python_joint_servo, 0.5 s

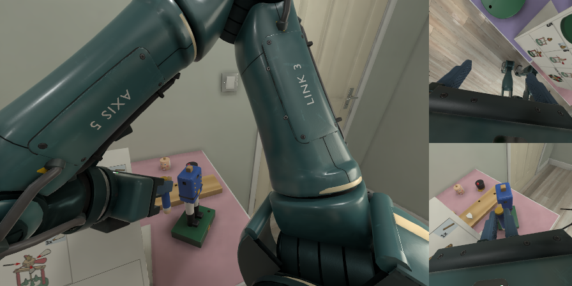R joints 152 12 -122 127 -62 106 152, 315 -200 203, 24 -80 -55, -94 -33 8, 15. L joints -23 139 39 87 -46 97 -154, 429 307 278, 0 0 -100, 0 -100 0, 110. Torso joints 245. Base. Head -52 25. Camera 87 -73 404, 56 -71 -42, -78 -62 0
right.servo_j([2.651, 0.206, -2.124, 2.218, -1.084, 1.842, 2.646])
right.gripper.move(0.015)
left.servo_j([-0.394, 2.422, 0.683, 1.513, -0.805, 1.698, -2.687])
left.gripper.move(0.110)
torso.move(0.245)
base.move(0.000, 0.000, 0.000)
head.move(-0.902, 0.434)

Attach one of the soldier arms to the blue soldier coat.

right.servo_j([2.650, 0.054, -2.231, 2.324, -1.121, 1.739, 2.865])
right.gripper.move(0.000)
left.servo_j([-0.394, 2.420, 0.683, 1.514, -0.805, 1.697, -2.687])
